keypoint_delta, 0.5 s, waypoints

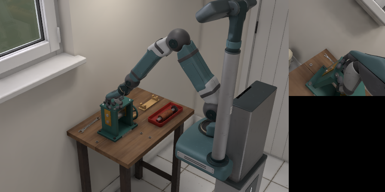R -160 1084 1638, -1 100 0, -84 0 54, 6, tips 0 33 105, 17 65 108, 6 43 74. Base. Camera 1266, 0 52 85, 100 0 0

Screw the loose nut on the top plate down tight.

R510501504505499497498499502t526497499i500500500m500500500 B499500503
